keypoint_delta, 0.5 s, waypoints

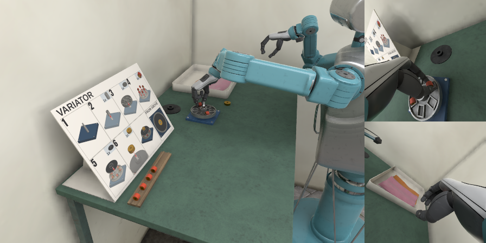R 429 361 1303, -29 94 19, -79 -35 51, 24, tips 15 27 124, 21 66 125, 4 66 125. L 78 512 1045, 0 100 1, 92 0 38, 2, tips 16 -34 124, 16 -58 126, 6 -45 62. Base. Camera 565, 0 50 86, 100 0 0

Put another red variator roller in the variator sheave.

R500500500t500500500m500499500 L500507500496500498505500501t502490497i501510496m500500500
